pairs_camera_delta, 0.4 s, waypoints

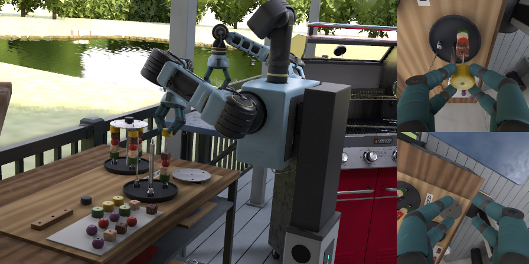R 73 -177 2008, -6 97 23, 100 6 0, 27, tips 19 -22 131, 19 22 131, -19 22 131, -19 -22 131. L -105 -8 1710, -20 98 -8, 90 15 -40, 16, tips 19 16 130, 19 -17 131, -19 -17 131, -19 16 131. Base. Camera 639, 6 -97 -24

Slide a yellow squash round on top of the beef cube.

R: position x=+0 y=+0 z=+0 grip=+1 thumb thumb_x=+0 thumb_y=+0 thumb_z=+0 index index_x=+0 index_y=+0 index_z=+0 middle middle_x=+0 middle_y=+0 middle_z=+0 ring ring_x=+0 ring_y=+0 ring_z=+0 | L: position x=+0 y=+11 z=+3 rotation rx=+0.1 ry=+0.0 rz=+0.0 grip=-15 thumb thumb_x=+0 thumb_y=-3 thumb_z=-1 index index_x=+0 index_y=+7 index_z=-2 middle middle_x=+0 middle_y=+7 middle_z=-2 ring ring_x=+0 ring_y=-8 ring_z=-3 | base forward=+0 left=+0 turn_left=+0.0
